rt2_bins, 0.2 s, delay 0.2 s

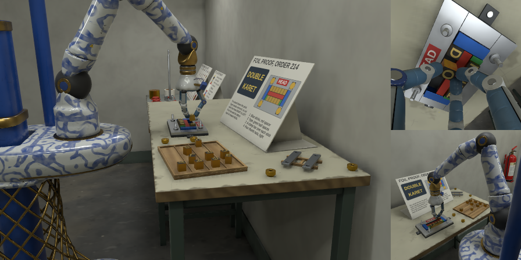R 443 106 66, -1 0 -100, -100 0 1, 14, tips 0 -28 145, 7 4 147, -7 4 147. Base. Camera 291 -1189 359, 13 96 -26, 99 -14 -2

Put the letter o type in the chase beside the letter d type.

0 129 128 127 125 133 128 255 128 128 128 128 128 128 128 128 128 128 128 128
